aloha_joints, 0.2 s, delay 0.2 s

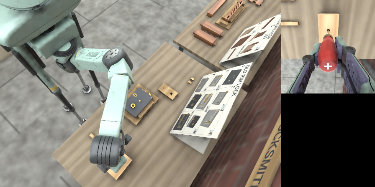R joints -16 121 86 67 61 104 -145, 746 -224 217, 0 -2 -100, 100 -2 0, 26. Torso joints 598. Base. Camera 847 -228 930, -26 36 -90, 78 63 3
[-0.276, 2.113, 1.497, 1.175, 1.071, 1.815, -2.539, 0.21, 0.598, 0.000, 0.000, 0.000]

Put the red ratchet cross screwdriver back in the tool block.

[-0.314, 2.057, 1.519, 1.280, 1.090, 1.735, -2.570, 0.00, 0.598, 0.000, 0.000, 0.000]
